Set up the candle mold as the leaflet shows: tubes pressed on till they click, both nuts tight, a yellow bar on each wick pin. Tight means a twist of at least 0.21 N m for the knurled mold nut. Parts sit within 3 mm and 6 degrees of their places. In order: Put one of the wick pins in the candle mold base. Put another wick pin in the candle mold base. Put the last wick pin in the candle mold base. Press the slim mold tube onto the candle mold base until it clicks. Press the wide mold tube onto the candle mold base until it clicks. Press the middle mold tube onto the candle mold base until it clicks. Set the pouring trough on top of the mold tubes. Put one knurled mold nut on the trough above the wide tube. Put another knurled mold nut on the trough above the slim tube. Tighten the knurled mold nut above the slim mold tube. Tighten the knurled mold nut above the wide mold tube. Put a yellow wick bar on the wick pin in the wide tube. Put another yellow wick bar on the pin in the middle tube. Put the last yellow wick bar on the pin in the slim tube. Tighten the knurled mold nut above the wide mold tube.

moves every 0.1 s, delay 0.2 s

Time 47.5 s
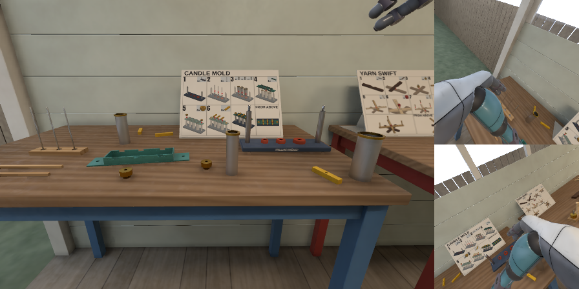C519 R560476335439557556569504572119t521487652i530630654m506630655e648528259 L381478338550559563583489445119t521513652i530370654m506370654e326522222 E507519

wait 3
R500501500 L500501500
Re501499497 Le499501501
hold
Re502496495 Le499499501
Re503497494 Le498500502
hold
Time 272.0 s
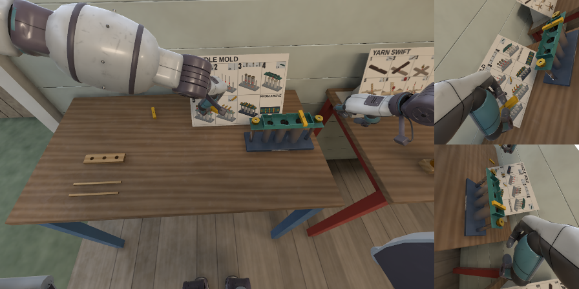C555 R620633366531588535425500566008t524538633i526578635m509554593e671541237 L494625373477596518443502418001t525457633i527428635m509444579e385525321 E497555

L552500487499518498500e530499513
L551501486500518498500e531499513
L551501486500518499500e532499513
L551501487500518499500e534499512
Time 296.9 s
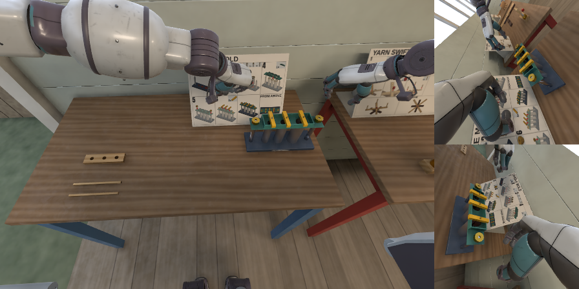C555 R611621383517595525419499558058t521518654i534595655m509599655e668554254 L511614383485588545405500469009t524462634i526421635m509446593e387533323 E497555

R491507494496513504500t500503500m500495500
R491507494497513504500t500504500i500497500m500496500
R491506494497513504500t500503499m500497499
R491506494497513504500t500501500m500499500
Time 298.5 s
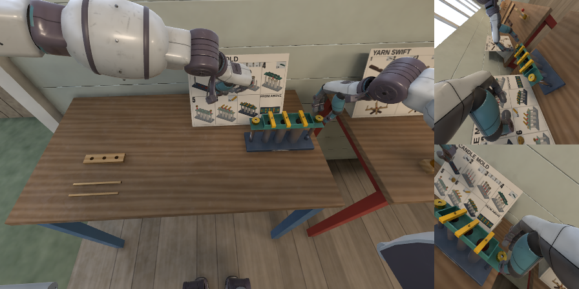C555 R596632372500600500479500598036t521530653i534586655m509586654e667558254 L511614383485588545405500469009t524462634i526421635m509446593e387533323 E497555

hold
hold
hold
R500505500
R500510500
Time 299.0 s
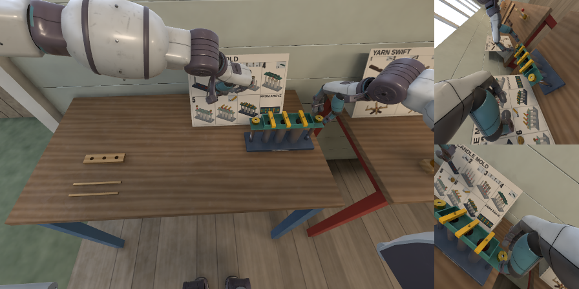C555 R596632372500600500479500598036t521530653i534586655m509586654e667558254 L511614383485588545405500469009t524462634i526421635m509446593e387533323 E497555

R500514500
R500513500
R500508500
hold
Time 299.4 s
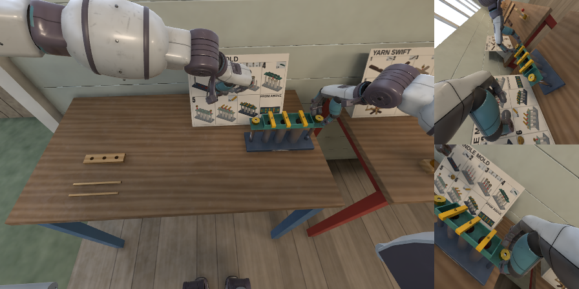C555 R596636372500600500479500598036t521530653i534586655m509586654e667559254 L511614383485588545405500469009t524462634i526421635m509446593e387533323 E497555

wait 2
Rt500502500i500498500m500498500
R500501500t500506500i500495500m500495500
Ri500495500
Rt500505500i500495500m500495500
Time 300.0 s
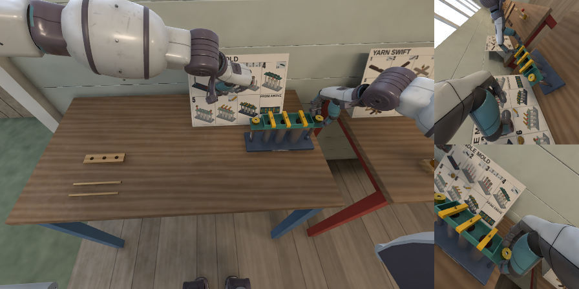C555 R596638372500600500479500598035t521530653i534585655m509586654e667560254 L511614383485588545405500469009t524462634i526421635m509446593e387533323 E497555

Rt500500499i500495500m500495500
Ri500495500m500495500
Rt500502500i500499500m500500499
R500500500500502500500t501513497i499495498m500496498
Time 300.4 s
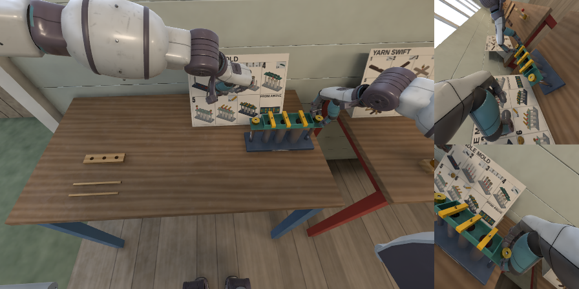C555 R596638372500600500479500598025t522535654i534580655m509580654e667560254 L511614383485588545405500469009t524462634i526421635m509446593e387533323 E497555

R500500499499510500500t502524493i498490496m499492496
R500500500500520500500t503531490i498486495m499488495
R500500501500525500500t504528490m499488495
R500499501500525500500e495509511
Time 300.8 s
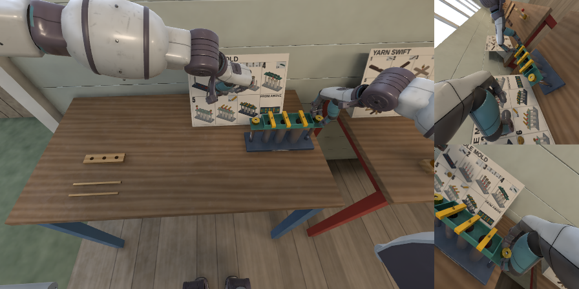C555 R596638372500600499485501599021t521537653i534579655m509578654e667560255 L511614383485588545405500469009t524462634i526421635m509446593e387533323 E497555

R500499501500525499500t507527491
R501499501500525499500t509527491
R501499500500526499500
R500499500500526499500t513527491
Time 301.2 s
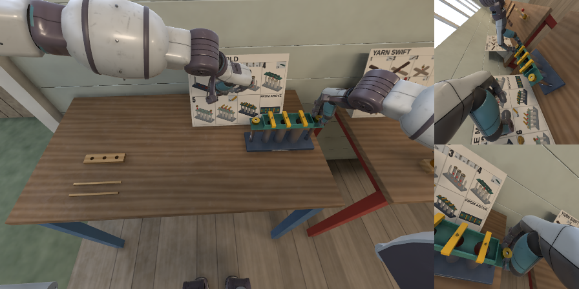C555 R596638372499600500522500598019t515538652i534576654m509578654e665565259 L511614383485588545405500469009t524462634i526421635m509446593e388532323 E497555

R500500501500526499500
R501499500499524499500t517527491m500488495
R499499500499515499500
Rt518526491i496486495
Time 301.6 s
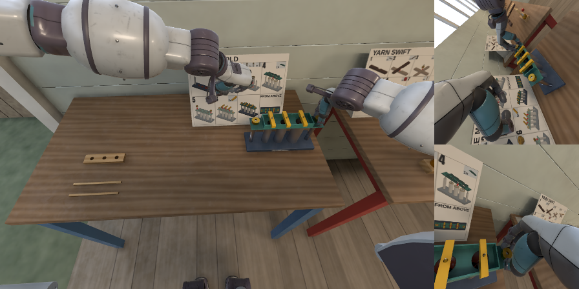C555 R596638372499600501556500583017t512539652i535576654m509576653e661572265 L511614383485588545405500469009t524462634i526421635m509446593e388533323 E497555

hold
Rt519527491m499492497
Rt514520494i497489496m499494497
Rt505507499i499496499m500498499
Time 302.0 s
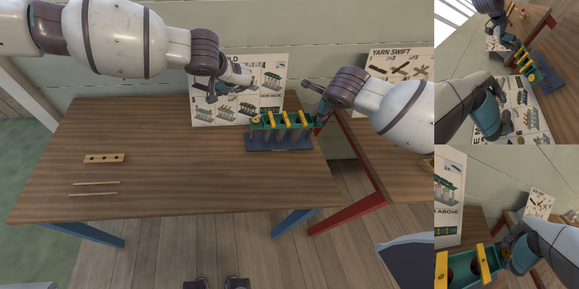C555 R596638372500600500566500575016t513540652i534577654m509574652e659575268 L511614383485588545405500469009t524462634i526421635m509446593e387533324 E497555

Rt500499500i501500500m501500500
Ri500501500m501500500
R498500501t502499500m500501500
Ri500501500
R498500501500500500500t502498500i500503500m500503500
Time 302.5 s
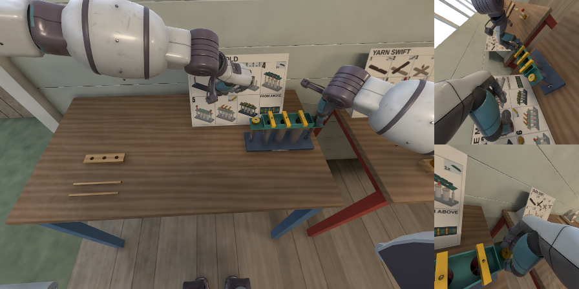C555 R596638372500600500567500575019t511538652i535578654m509575653e658575269 L511615383485588545405500469009t524462634i526421635m509446593e387533324 E497555

Rt505493500i500508500m500508500
Rt508492501i499507500m500511501
R499500500t509494501i499503500m500507501
Rt506498501
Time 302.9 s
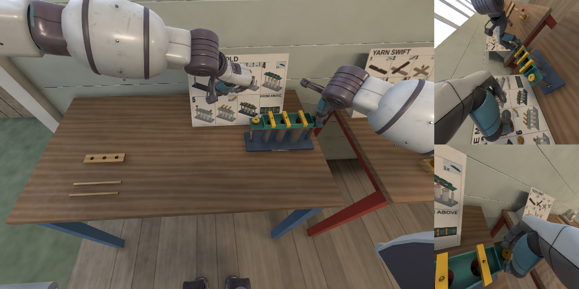C555 R596638372500600500567500574026t513534652i535582654m509579653e658576269 L511615383485588545405500469009t524462634i526421635m509446593e387533324 E497555

Rt506498501
Rt506498501
Rt506498501
hold
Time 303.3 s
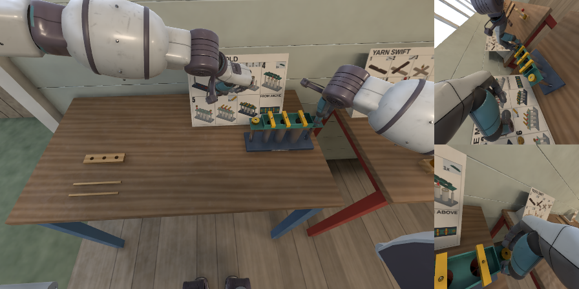C555 R596638372500600500567500574035t519531652i534586654m509586654e658576269 L511615383485588545405500469009t524462634i526421635m509446593e387533324 E497555

R498501500500497500500t506497501
R498501500500483500500
R498500500500467500500t506497501
R499500499500459501500
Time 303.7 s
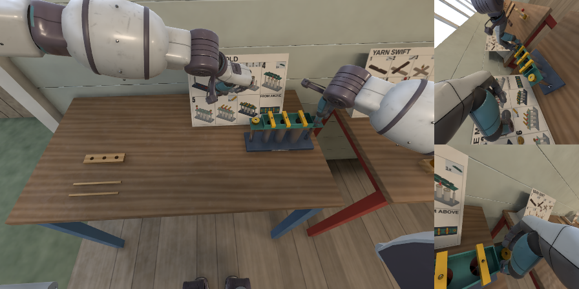C555 R596638372501600500565500576034t520531653i534585654m509586654e659575268 L511615383485588545405500469009t524462634i526421635m509446593e387533324 E497555

R500499498500458501500t502497501
R501499499500461501500t497500500
R501500500500464502500t496501500
R501500501501474502500t496502499e505484492
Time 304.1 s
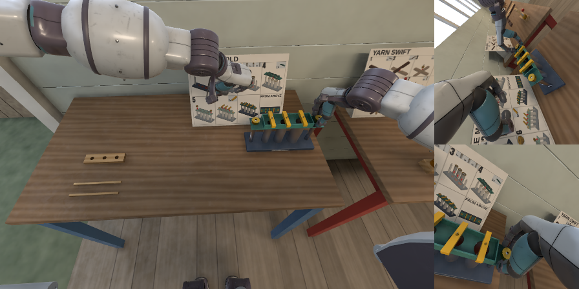C555 R596638372501600499517501599037t526528654i534585654m509586654e665565259 L511614383485588545405500469009t524462634i526421635m509446593e387533324 E497555

R501499501501488502500
hold
R500499500
R500500500500500500500t500499500i500501500m500501500
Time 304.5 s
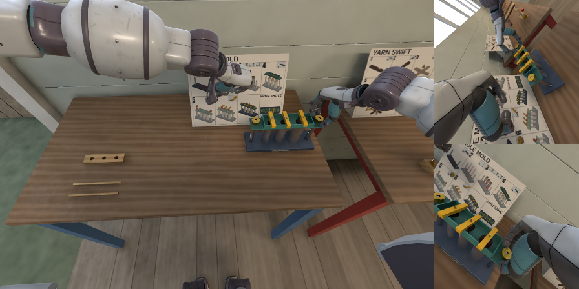C555 R596638371500600500480501598036t522530653i534585654m509586654e667559254 L511615383485588545405500469009t524462634i526421635m509446593e387533323 E497555

Rt500503500i500497500m500497500
R500501500t500504500i500496500m500496500
hold
Rt500503500i500496500m500496500
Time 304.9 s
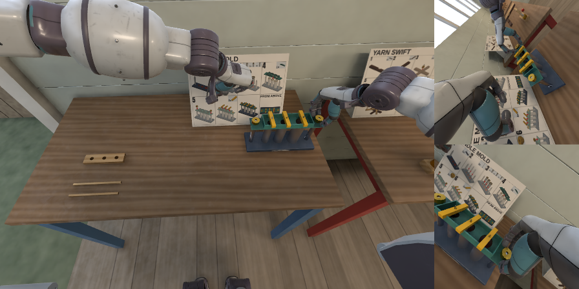C555 R596637372500600500479500598033t522531653i534584654m509585654e667559255 L511614383485588545405500469009t524462634i526421635m509446593e387533323 E497555

Rt500503500i500496500m500496500
Rt500503500i500496500m500496500
Rt500498500i500501500m500496500
Ri500501500m500496500
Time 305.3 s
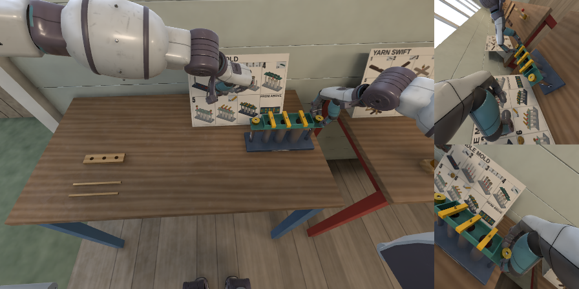C555 R596638372500600500479500598025t522534653i534580655m509580654e667559254 L511614383485588545405500469009t524462634i526421635m509446593e387533323 E497555

R500500500500505500500t500507498i499496499m500499499
R500500500500513500500t501518496i499491498m500494497
R499500499500519500500t502523494i499489497m499492496
R500500500500521500500
R500500501500520500500t504522493i498488496m499490496
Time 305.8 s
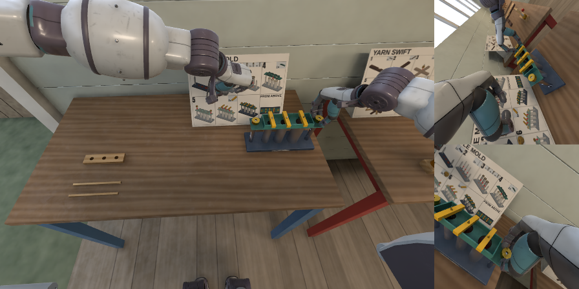C555 R596638372500600499488501599022t521536653i533579654m509578654e667560255 L511614383485588545405500469009t524462634i526421635m509446593e387533323 E497555

R500500501500520499500t506524492i497488496m500488495
R500500501500521499500t508526491i497488496
R500500500500521499500
R500500500500521499500t511526492
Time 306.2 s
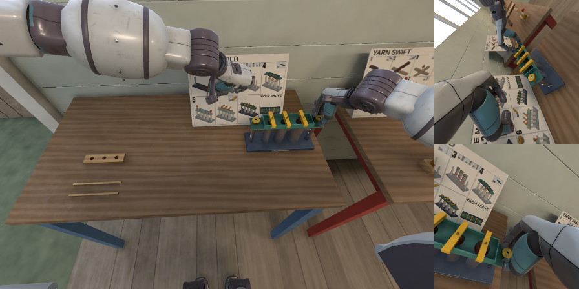C555 R596638372499600500518501598019t517538652i534576654m509578653e665564258 L511614383485588545405500469009t524462634i526421635m509446593e387533323 E497555

R501500500500521499500
R501500500500516499500t515525492m499487495
R501500500499508499500
Rt517526492i498487496m499490496
